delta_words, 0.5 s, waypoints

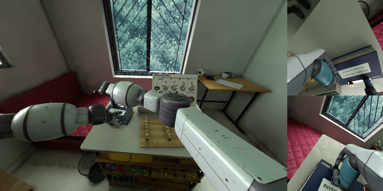R -234 519 669, -2 100 -1, 26 1 97, 2, tips 24 42 132, 27 75 135, 9 54 83. L -168 495 523, 25 25 94, -19 -94 30, 0, tips 22 -43 153, 24 -74 155, 9 -54 93. Base. Head 0 32. Camera 572, 0 53 85, 100 0 0

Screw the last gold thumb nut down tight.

R near 1 cw 25 tipright 1 close 2t502508496i500492496m500501496 L left 1 down 8 near 1 tipaway 0 open 8i498484502m500500500 B500500500 E500501
